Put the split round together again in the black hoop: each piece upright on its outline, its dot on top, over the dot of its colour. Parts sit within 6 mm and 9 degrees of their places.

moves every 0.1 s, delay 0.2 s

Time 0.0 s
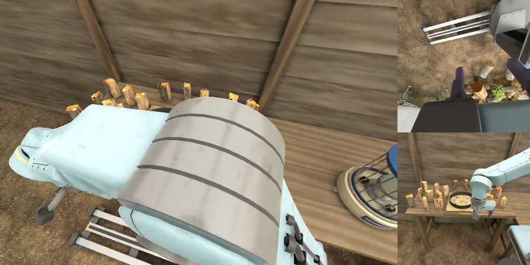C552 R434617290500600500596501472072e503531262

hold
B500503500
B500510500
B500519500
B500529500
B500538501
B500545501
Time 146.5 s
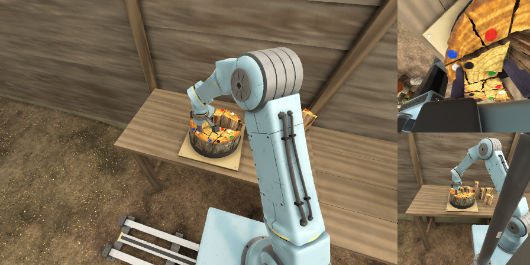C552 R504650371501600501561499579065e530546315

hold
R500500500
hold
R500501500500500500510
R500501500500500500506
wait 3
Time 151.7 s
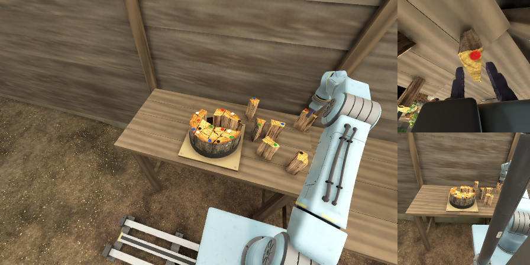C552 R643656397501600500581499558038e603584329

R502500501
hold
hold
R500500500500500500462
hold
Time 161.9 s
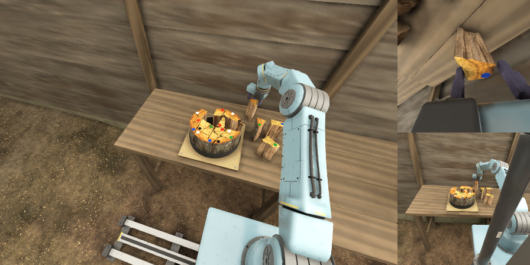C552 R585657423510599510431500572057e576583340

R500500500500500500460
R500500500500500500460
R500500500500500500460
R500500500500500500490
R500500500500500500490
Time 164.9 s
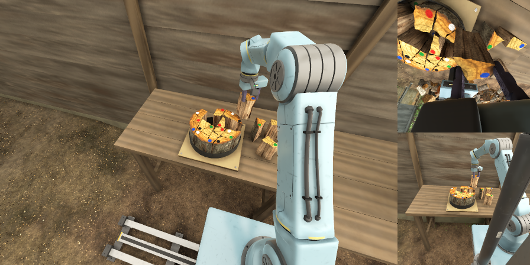C552 R549622386501599488600499507047e548543315

R483500483500510500500
R490499489
R496499496499501500500
hold
R500500500
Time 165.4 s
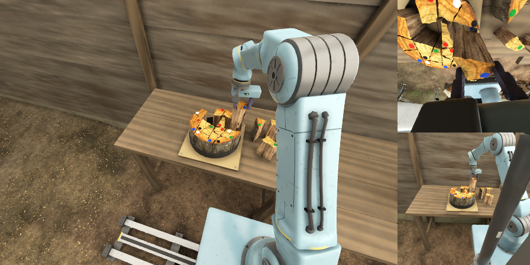C552 R541622377499599488599500488047e544538309

hold
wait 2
R500503500
R499507500
R499513500
R500518500
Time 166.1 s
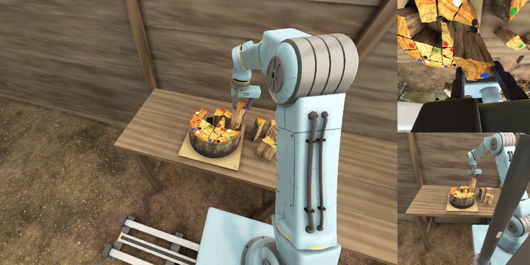C552 R541623377499599487599500487047e544539310

R500523500501500500500
R500525500
R500528500
R501531500
R501531500
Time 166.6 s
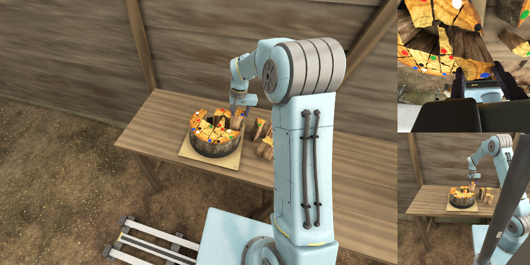C552 R541634377499599488599500488047e543543315

R501527500
R503524499
R506520498
R506515498
R504509499
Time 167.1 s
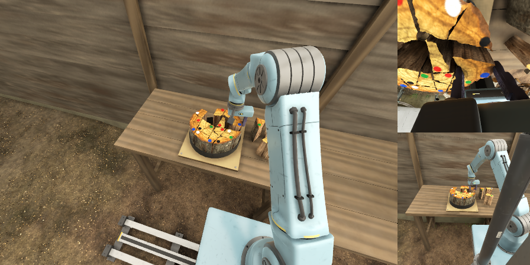C552 R542650377499599488599500488047e543549321

R502506499
R501503500
hold
hold
R500501500500500500510
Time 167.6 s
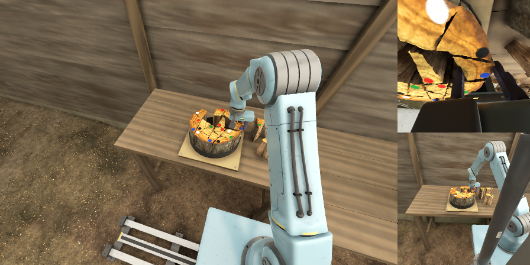C552 R543654377499599488599500488047e544550322

R500501500500500500506
hold
hold
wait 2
R499498500
R498495500
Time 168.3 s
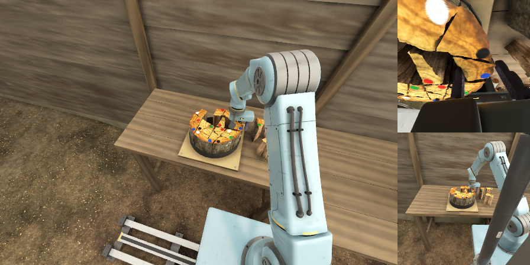C552 R543654377499599488599500488053e544550322

R499484500
R503474499500502500507
R518475493501512499500
R534483488503524499513
R539492486504534499500
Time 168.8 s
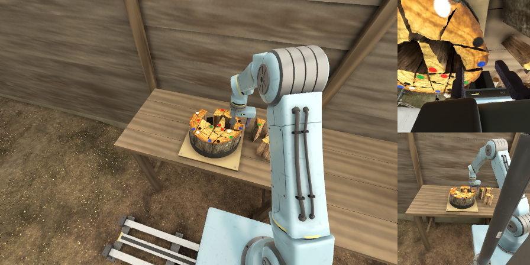C552 R546645376499599489598499480059e545545317

R539497487504540498504
R538500487504543497500e500492490
R538501486504542496500
R535503487503534497500
R532505489502526497500
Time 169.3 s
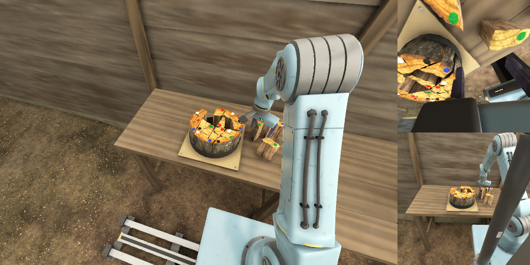C552 R565643369497600498565500424070e548540311

R522506492501514498500
R511506495500506499500
R505504498
hold
hold
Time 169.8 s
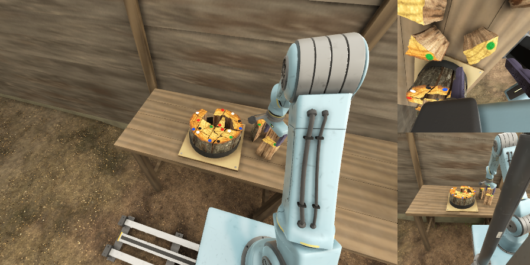C552 R577646364501600501536500407070e550539311

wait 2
R500506500500499500500
R500513500
R500517500500499500500
R500517499
R501512499
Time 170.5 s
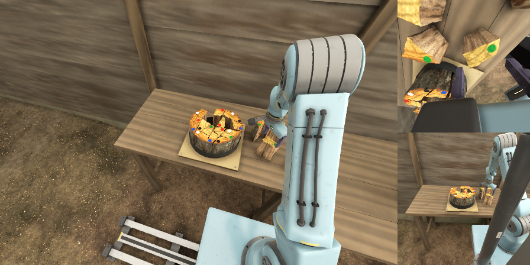C552 R577650364501600501537500407070e550541314

R501508499
R501504498
hold
R500500499
R500500499500500500460
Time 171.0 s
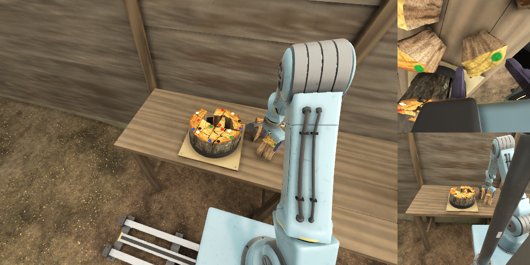C552 R578655363501600501538500407070e551543316

R500500499500500500460
R500500500500500500460
R500500500500500500460
R500500500500500500490
R500500500500500500490
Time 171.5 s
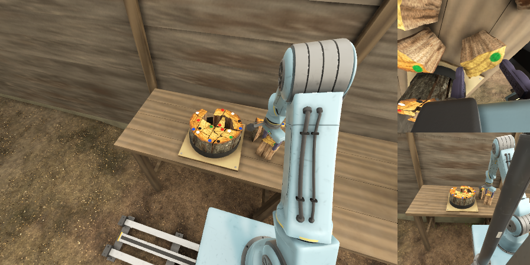C552 R578655363501600501538500407061e551543315

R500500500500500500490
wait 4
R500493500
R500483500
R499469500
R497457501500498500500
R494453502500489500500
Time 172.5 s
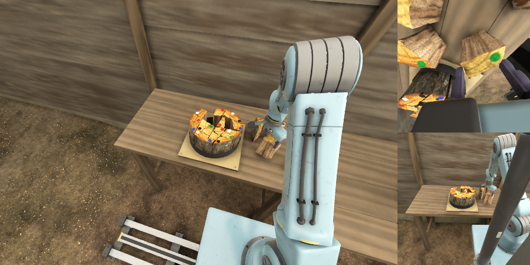C552 R578648363500600501538500407060e550539311

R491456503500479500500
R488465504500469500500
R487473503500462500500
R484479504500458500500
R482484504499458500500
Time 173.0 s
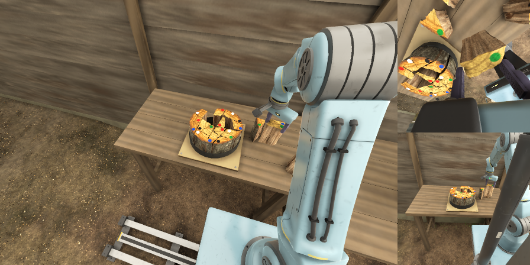C552 R573628364500600501570500428060e551532301

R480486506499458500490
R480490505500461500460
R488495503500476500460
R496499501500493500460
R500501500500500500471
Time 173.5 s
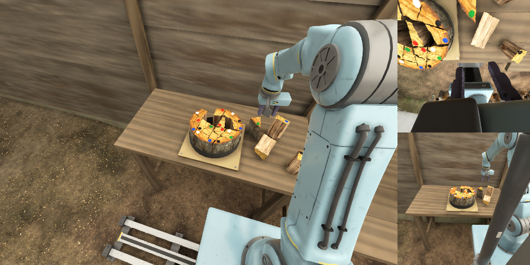C552 R563620367501600500600499495036e553529296

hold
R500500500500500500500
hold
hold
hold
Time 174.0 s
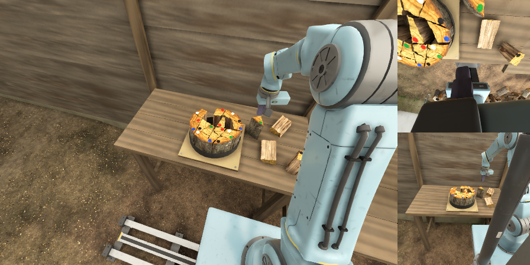C552 R563620367501600500600499498000e553529296

hold
R502504505500500500510
R504510512500499500531
R507520523500496500500
R510529531500494500540
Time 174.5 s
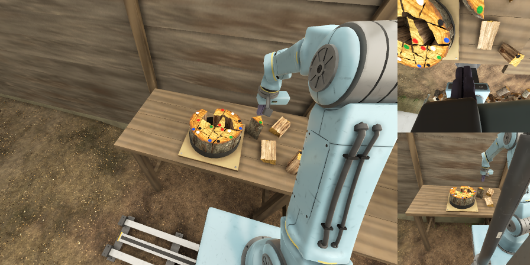C552 R564622369501600500600499498012e553531299

R511536534500492501530
R510538532501492501500
R509535526501493500500
R506530520501495500500
R504519512
